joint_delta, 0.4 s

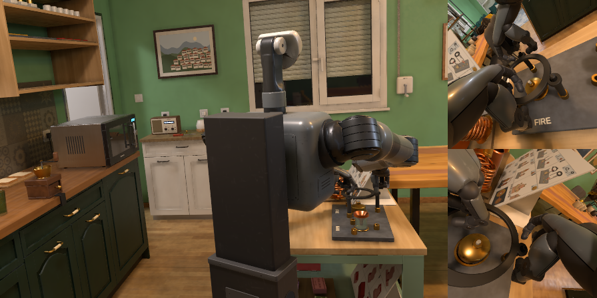R joints 69 24 -80 53 53 -45 51, 760 -64 882, -2 -1 -100, 99 13 -2, 23, tips 17 19 108, 26 74 109, 6 44 73, -13 40 65. L joints 47 15 -26 61 49 -63 -25, 710 69 882, -1 -2 -100, -65 76 -1, 17, tips 17 -23 108, 26 -69 109, 6 -44 73, -13 -40 66. Torso joints 699. Base. Camera -955 -581 1464, 78 60 -20, 59 -80 -8

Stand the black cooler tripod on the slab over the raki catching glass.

R505514506525499485504501t500500500i500501500m500500501r500500501 L502506504520498482512501t500501500i500500500m500500501r500500500 B500500500
